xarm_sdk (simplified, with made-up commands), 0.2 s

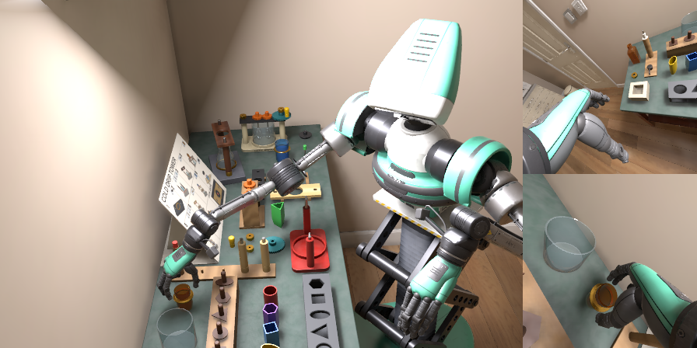R 728 -267 71, -1 0 -100, 98 -21 -1, 67, tips 15 6 124, 23 88 125, 6 88 125, -10 40 66, -22 39 59. L 471 371 309, 0 0 -100, -100 0 0, 96, tips 15 12 123, 21 -106 124, 4 -106 125, -12 -107 122, -28 -104 102. Base. Camera 1195 871 1226, -48 -69 -54, -79 60 -8
right.set_servo_cartesian([727.5, -267.5, 71.3, -179.7, 0.3, 78.0])
right.set_gripper_position(593)
right.move_thumb(14.9, 6.0, 124.5)
right.move_index(23.4, 88.0, 125.3)
right.move_middle(6.3, 87.9, 125.3)
right.move_ring(-9.9, 40.2, 65.9)
right.move_little(-21.6, 39.2, 59.2)
left.set_servo_cartesian([471.1, 370.6, 308.8, 179.9, 0.0, -90.0])
left.set_gripper_position(850)
left.move_thumb(15.1, 12.1, 123.1)
left.move_index(21.1, -105.7, 124.2)
left.move_middle(4.0, -106.2, 125.3)
left.move_ring(-12.5, -106.9, 121.5)
left.move_little(-28.1, -104.4, 102.2)
base.move(0.0, 0.0, 0.0)

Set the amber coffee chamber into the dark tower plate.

right.set_servo_cartesian([727.6, -266.8, 70.5, -179.8, 0.2, 78.0])
right.set_gripper_position(596)
right.move_thumb(15.0, 5.5, 124.5)
right.move_index(23.4, 88.2, 125.3)
right.move_middle(6.3, 88.3, 125.3)
right.move_ring(-10.0, 40.0, 65.8)
right.move_little(-21.3, 39.2, 59.2)
left.set_servo_cartesian([470.7, 370.7, 309.0, 179.9, 0.0, -90.0])
